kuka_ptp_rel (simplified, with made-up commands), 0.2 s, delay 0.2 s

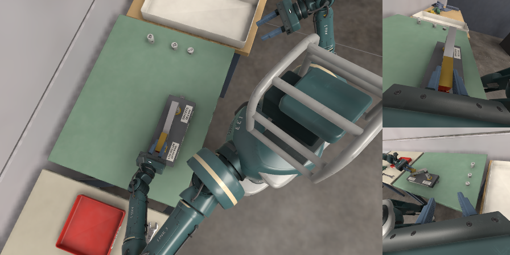R joints 2 47 39 127 -72 98 -29, 339 -297 293, 39 74 -55, 89 -46 1, 54. L joints 70 105 -118 127 -6 28 -128, 287 271 98, 46 -78 -42, -86 -51 0, 26. Torso joints 456. Base. Camera 87 266 1027, 18 -15 -97, -64 -76 0

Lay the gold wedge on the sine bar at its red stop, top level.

R: PTP_REL {A1 0.05, A2 0.04, A3 -0.13, A4 -0.06, A5 -0.05, A6 -0.05, A7 -0.01}
L: PTP_REL {A1 0.25, A2 -0.55, A3 -0.56, A4 -0.39, A5 0.51, A6 -0.21, A7 -0.62}
L: GRIP(47.9)
